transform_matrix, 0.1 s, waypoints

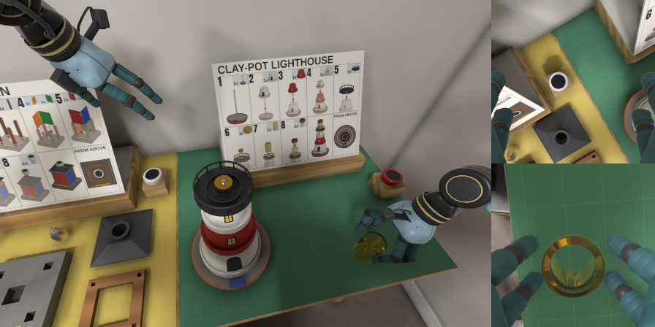R 342 -307 817, -4 35 -94, 99 10 0, 55, tips 19 -36 131, 19 36 131, -19 36 131, -19 -36 131. L 532 226 1083, 40 -15 -91, -36 -93 0, 112, tips 18 64 131, 19 -64 131, -19 -64 131, -19 64 131. Base. Camera 132 -3 1331, 67 -2 -74, -3 -100 0
right matrix: -0.096 0.995 -0.037 0.342 0.931 0.103 0.351 -0.307 0.353 0.000 -0.935 0.817; gripper: 0.055; thumb: 0.019 -0.036 0.131; index: 0.019 0.036 0.131; middle: -0.019 0.036 0.131; ring: -0.019 -0.036 0.131
left matrix: 0.845 -0.359 0.396 0.532 -0.324 -0.933 -0.153 0.226 0.425 0.001 -0.905 1.083; gripper: 0.112; thumb: 0.018 0.064 0.131; index: 0.019 -0.064 0.131; middle: -0.019 -0.064 0.131; ring: -0.019 0.064 0.131
base: 0.000 0.000 0.000

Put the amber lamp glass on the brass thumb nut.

right matrix: -0.097 0.995 -0.033 0.342 0.931 0.102 0.351 -0.307 0.352 0.003 -0.936 0.810; middle: -0.019 0.037 0.131
left matrix: 0.843 -0.365 0.395 0.532 -0.333 -0.931 -0.149 0.226 0.422 -0.006 -0.907 1.083; thumb: 0.019 0.065 0.131; index: 0.019 -0.065 0.131; middle: -0.019 -0.065 0.131
